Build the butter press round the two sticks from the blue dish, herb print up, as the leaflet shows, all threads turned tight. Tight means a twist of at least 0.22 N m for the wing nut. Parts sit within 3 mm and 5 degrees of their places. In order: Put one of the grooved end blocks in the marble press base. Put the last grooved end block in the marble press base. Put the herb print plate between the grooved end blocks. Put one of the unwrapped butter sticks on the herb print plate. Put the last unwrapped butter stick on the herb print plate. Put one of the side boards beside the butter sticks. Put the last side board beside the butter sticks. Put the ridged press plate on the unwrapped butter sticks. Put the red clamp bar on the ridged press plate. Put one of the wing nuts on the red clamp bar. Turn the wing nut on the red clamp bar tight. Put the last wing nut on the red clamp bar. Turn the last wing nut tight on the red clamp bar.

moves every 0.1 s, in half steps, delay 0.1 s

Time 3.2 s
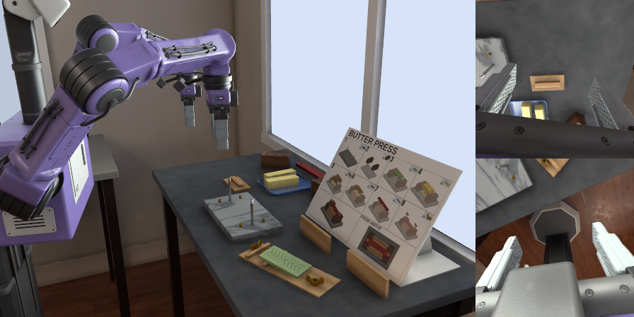C520 R484584514500600500513500401094e434533447 L454602632500600500487500599094e402523570

hold
L497502498499500502500
L487510495498500508500
L471522487493502519500e502498515
L450536479489504533500e503496530
L427546470486508550500e502496543
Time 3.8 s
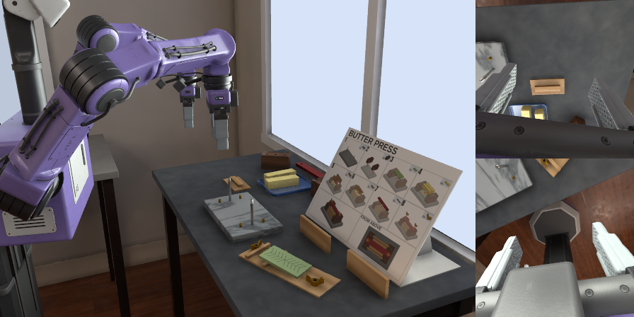C520 R484584514500600500513500401094e434533447 L452603631496600499487501599094e403523570

L405548468485512563500e505498554
L389540471489518577500e507500567
L383526481495526586500e505502580
L386508499505536589500e503506593
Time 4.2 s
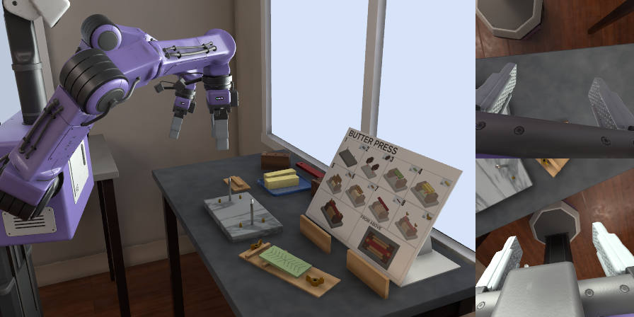C520 R484584514500600500513500401094e434533447 L438611626463592492492505600094e403523579

L407490523517550587500e498512604
L441474551533564578500e493518613
L490462575548578559500e489526619
L542462581555582528500e481534624
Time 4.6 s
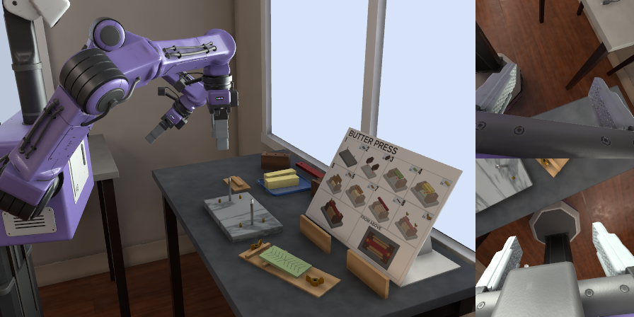C520 R484584514500600500513500401094e434533447 L421611628423562513517500599094e403524595

L571484552542564488500e468542628
L576514506515532455500e453550628
L566530467490504436500e442558624
L558530446475486429500e436566618
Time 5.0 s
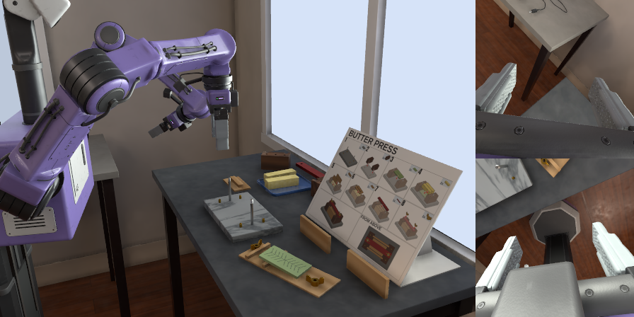C520 R484584514500600500513500401094e434533447 L429608637434551555551478583094e398530616

L557516441469476428500e435574608
L554502441466470428500e437582597
L550488448466466433500e439586587
L543476456466464440500e444588574
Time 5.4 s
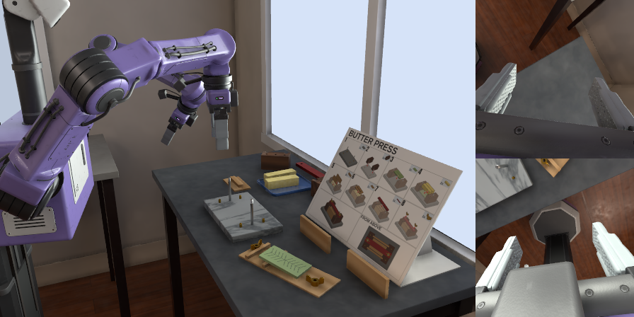C520 R484584514500600500513500401094e434533447 L439611628457581539532473591094e388542635

L537468466467464445500e450586561
L532466475471466452500e455580548
L526466483473470460500e463572538
L521468489476474467500e469562528
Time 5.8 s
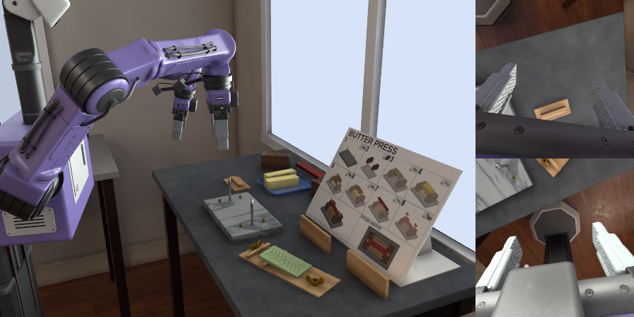C520 R484584514500600500513500401094e434534447 L446607622482597516504485599094e379556646

L513472494480478474500e476550521
L509480496485484482500e483536513
L505486499492490490500e490522508
L503494499496496495500e495510504
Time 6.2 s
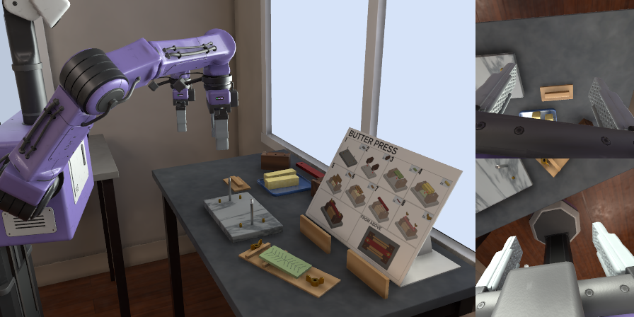C520 R484584514500600500513500401094e434534447 L449602620498600502489498599094e374565650

hold
hold
hold
hold
B500500504
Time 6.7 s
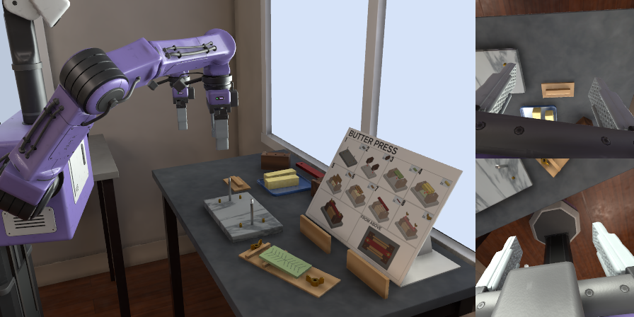C520 R484584514500600500513500401094e434533447 L449601620500600500487500599094e374567651

B500500516
B500500532
R498498503 L496500502 B500500546
B500500557
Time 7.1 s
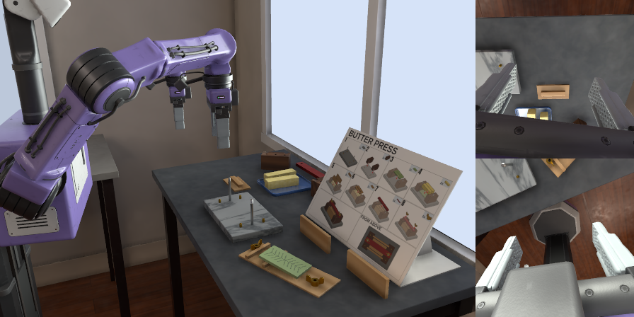C520 R484584519500600500517500402094e437533450 L445601624500600500483500599094e368567651

R497498505 L496500502500498500500 B500500566
B500500571
R499500502 B500500571
B500500568
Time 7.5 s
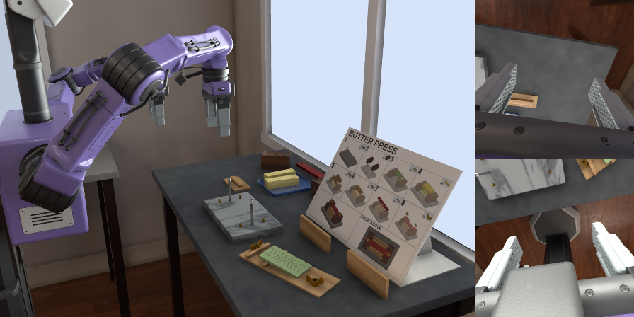C520 R481584543500600500536500407094e448533466 L422601638500600500464500593094e342567650

B500500561
R501500498 B500500552
B500500539
B500500524
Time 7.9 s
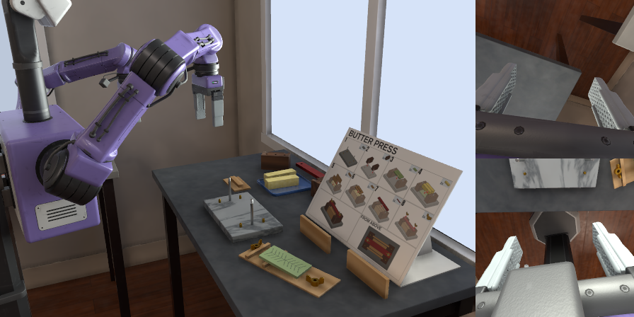C520 R474584566500600500552500415094e456533483 L399601647500600500447500585094e318567644

R503500495 B501500509
L505498499500502500500 B508500501
L505500499 B520500499
B533500499
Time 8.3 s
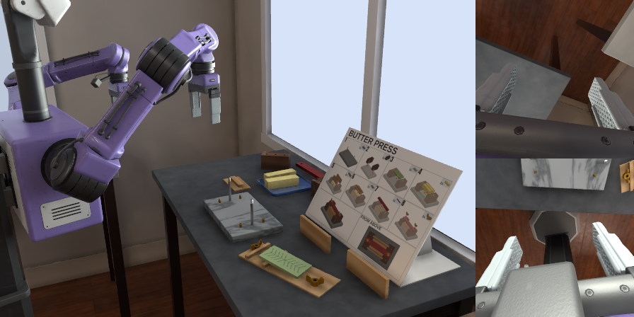C520 R472584570500600500556500417094e459533488 L394601649500600500443500582094e313567643

B544500499
B553500499
B559500500
B562500500
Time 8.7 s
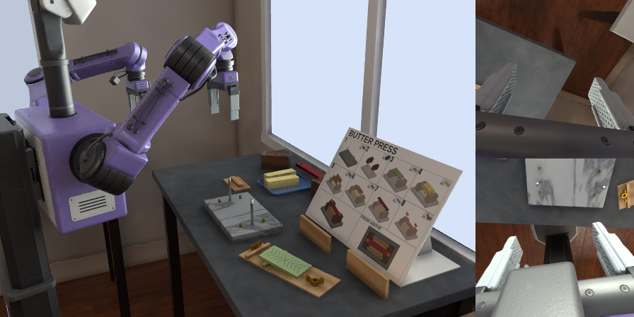C520 R488584580500600500556500417094e474533498 L409601659500600500444500583094e328567653

B563500500
B560500499
B554500500
B545500500
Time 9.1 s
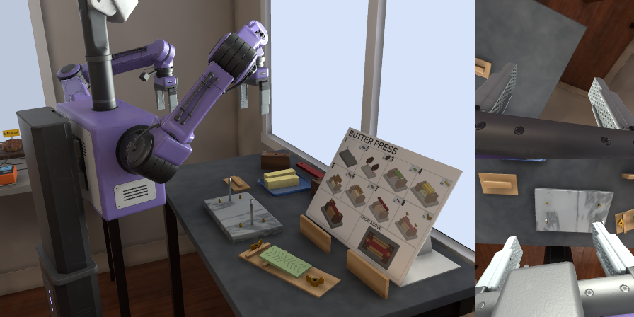C520 R510584595500600500556500417094e496533513 L432601674500600500444500583094e351567668

B534500500
B522500500
B509500499
B501500492
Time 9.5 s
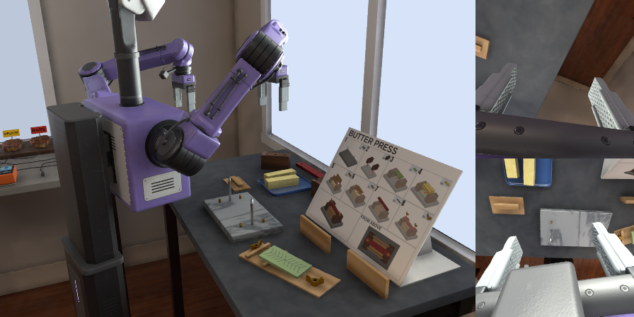C520 R524584605499600500556500417094e509533522 L446601683500600500444500583094e364566677

B499500478
R499498495 B500500462
L505500499 B500500448
L510500499 B500500438
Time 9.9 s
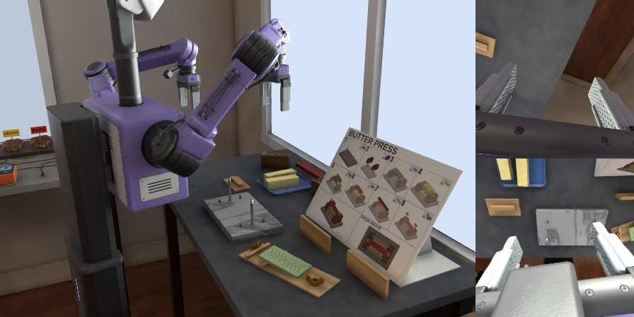C520 R525584598500600500551500414094e507533516 L452601681500600500449500586094e371567679

R503500495 B500500432
B500500429
B500500430
B500500435
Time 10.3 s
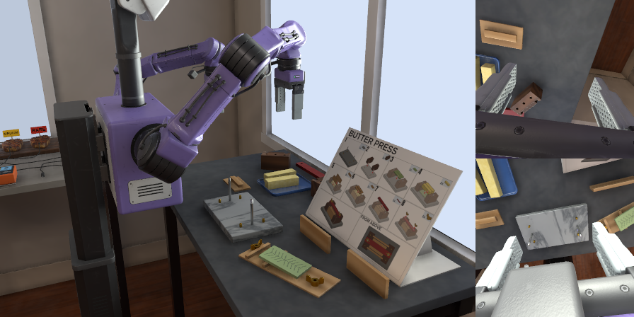C520 R533584574500600500533500406094e498533497 L478601670500600500467500594094e398566685

B500500443
B500500454
R499500502 L497500501 B500500468
R498500503 B500500484
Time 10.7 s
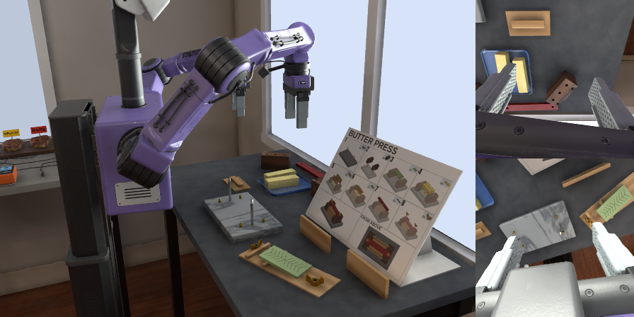C520 R535584552500600500516500401094e487533483 L498601657500600500484500599094e421566686

R499500506 L495500504
hold
hold
hold
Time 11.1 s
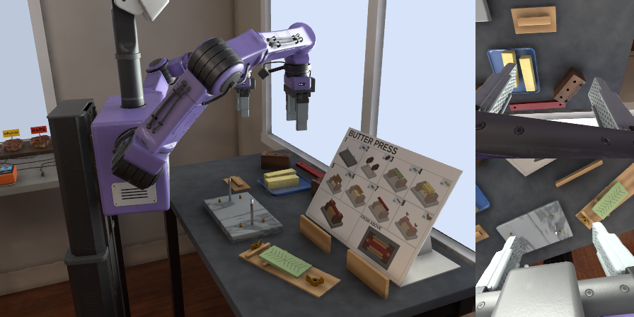C520 R535584549500600500513500401094e485533482 L500601655500600500487500599094e425566685

hold
R498510485500510500500 L514516508500506500480
R495520469500524500500 L528536524500512500500
R492536446500542500500 L548562540500520500500
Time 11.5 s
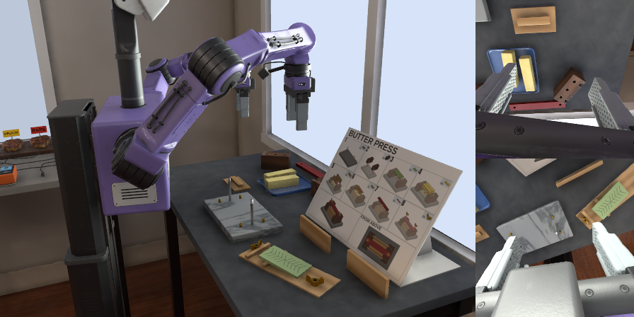C520 R535584549500600500512500401094e485533481 L500601655500600500488500599094e425567685

R491548425500556500500 L565580551500526500500e534516502
R487558408500568500500 L577594558501530498500
R486564398500576500500 L583600564501532498500
R483566396500580500500 L584602567501534498500
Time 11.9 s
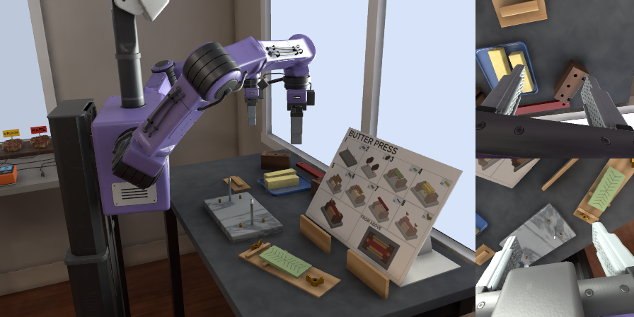C520 R533592538500600500483500402094e483535471 L510614663499600499501501600074e430568685

R484568395500582500500 L584602567501534498500
R484568395500582500500 L574594559502530497500
R484568395499582502500e460532422 L560584548502524497500
R484568395499580502500 L540570531502516497500
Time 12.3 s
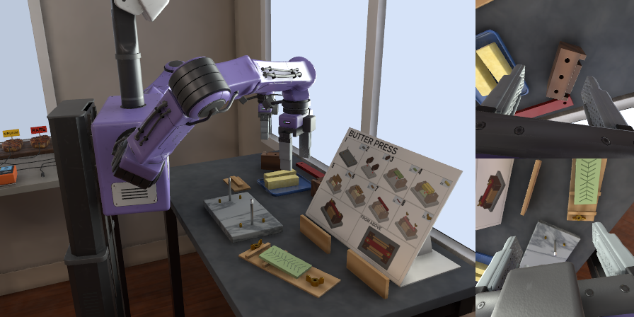C520 R531603520501600500439501421094e477540455 L524631674499600499520501598074e441569683

R483566396499580502500 L520556517
R484562402500574500500 L508536507
R485556412500568500500e466564433
R490544431500554500500e477570442
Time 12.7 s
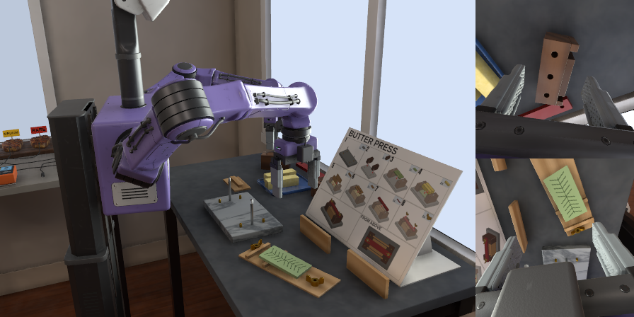C520 R528615502500600500410500457094e470547442 L529641678499600500527500596074e447571682

R493532449497538501500e486562457
R496518472497522501500
hold
hold
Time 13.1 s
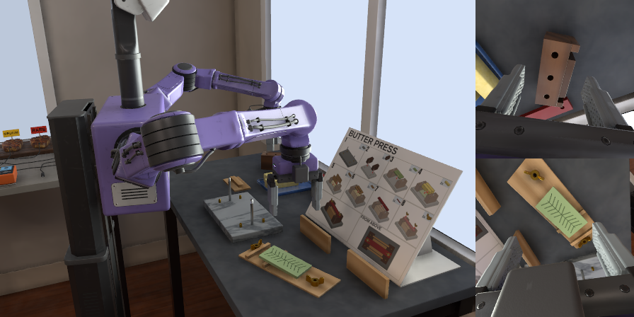C520 R527621492500600500402500481094e467558434 L529642678500600500527500596074e446571682

hold
hold
R501500498
hold
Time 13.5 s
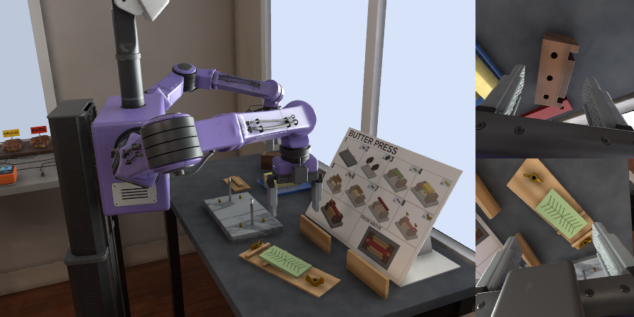C520 R527621492500600500402500483094e467558434 L529642678500600500527500596074e446571682

hold
hold
R501498498
hold
hold
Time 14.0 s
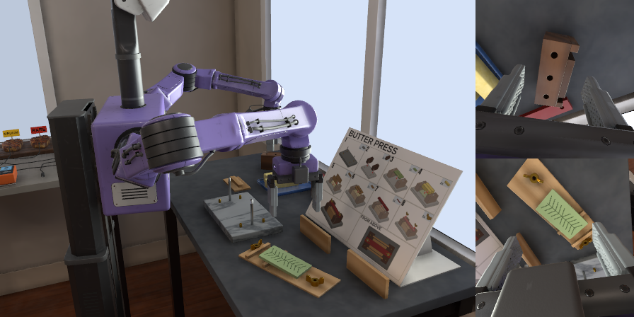C520 R527621492500600500402500483094e467558434 L529642678500600500527500596074e446571682

hold
hold
L499520502500500500491
L499538502500500500488
L499550502e505520503
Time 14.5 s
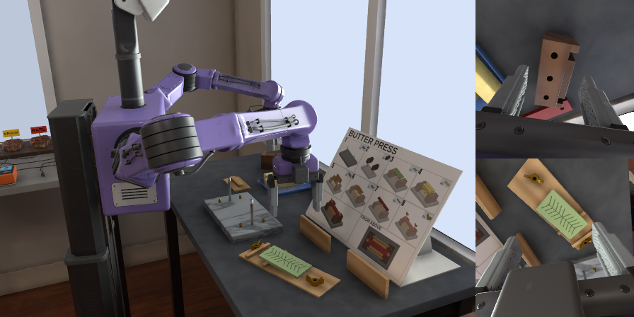C520 R527621492500600500402500483094e467558434 L529643678500600500527500596062e447571682

L501550503
L501548503
L499542502
L500528500
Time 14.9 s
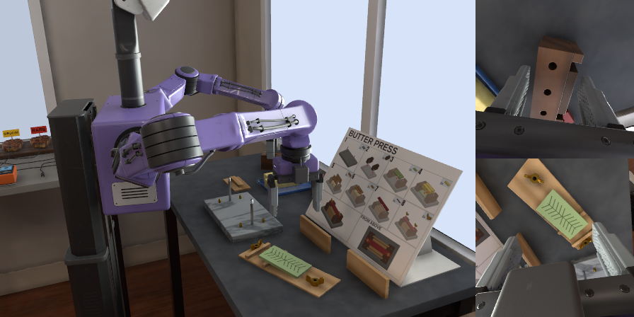C520 R527621492500600500402500483094e467558434 L529652678500600500527500596062e448574682

hold
hold
hold
hold
L500500500500500500460
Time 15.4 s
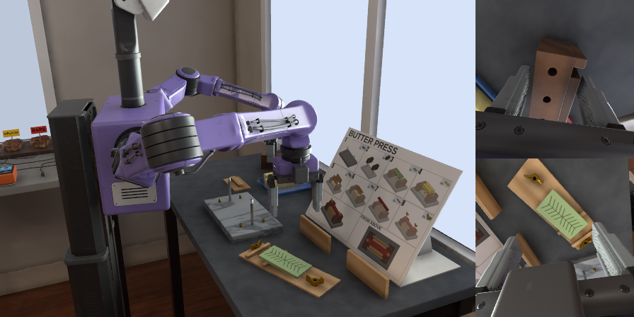C520 R527621492500600500402500483094e467558434 L529654678500600500527500596062e449575682

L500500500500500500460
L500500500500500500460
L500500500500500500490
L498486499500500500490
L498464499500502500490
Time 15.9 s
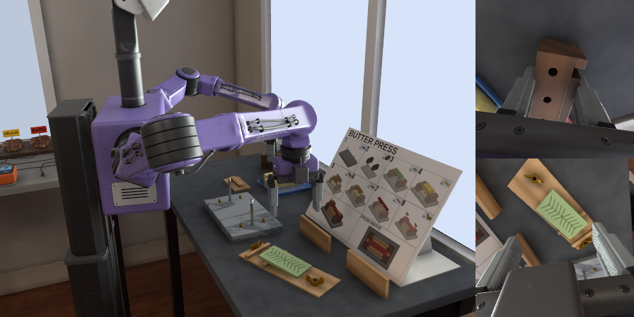C520 R527621492500600500402500483094e467558434 L529654678500600500527500596048e449575682

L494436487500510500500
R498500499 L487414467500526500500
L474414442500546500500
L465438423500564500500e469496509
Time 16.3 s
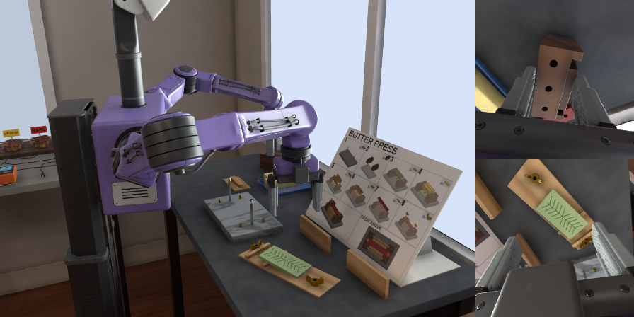C520 R527621492500600500402500483094e467558434 L528646677500600500532500595049e446572683

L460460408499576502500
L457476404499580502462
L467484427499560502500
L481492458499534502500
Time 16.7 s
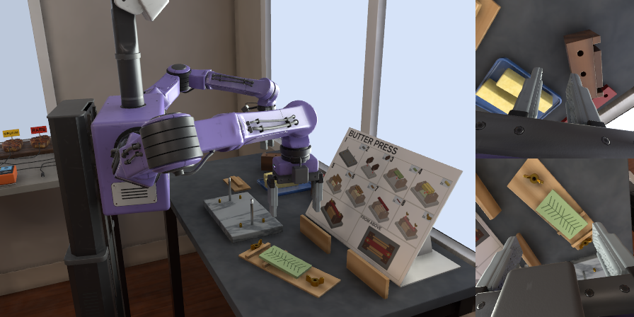C520 R527621492500600500402500483094e467558434 L522637663501600500567499574017e441572684

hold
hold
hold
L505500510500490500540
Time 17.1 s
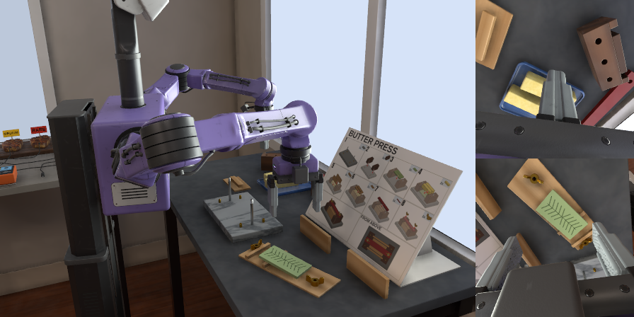C520 R527621492500600500402500483094e467558434 L520636657500600500577500564000e441571684

L510500522500478500540
L519502539500462500540
L526504553500448500534
L532504563500438500500
